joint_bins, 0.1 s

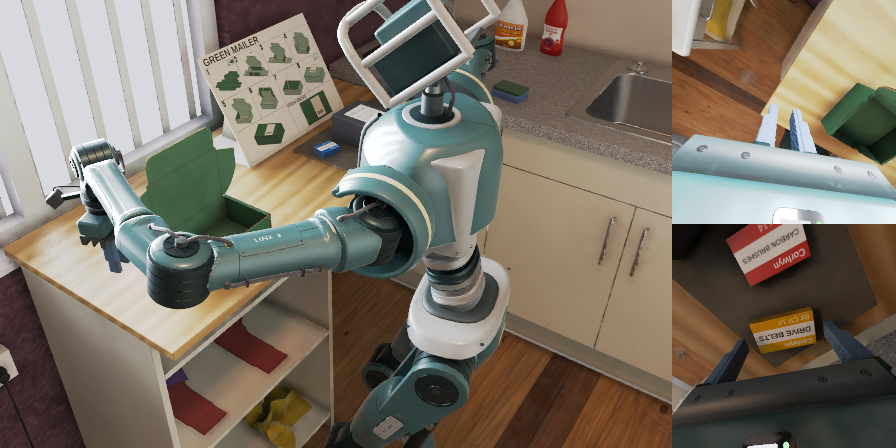R joints 110 90 -119 56 -85 83 -85, 306 -722 944, 0 0 -100, 78 -63 0, 105. L joints 105 56 -97 90 -82 95 -139, 494 323 1060, 0 0 -100, 13 -99 0, 18. Torso joints 417. Base. Camera -248 1047 1832, 33 -74 -59, -92 -40 -1

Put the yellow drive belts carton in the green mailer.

126 128 127 128 130 125 128 244 128 128 128 128 128 128 128 43 128 128 128 128
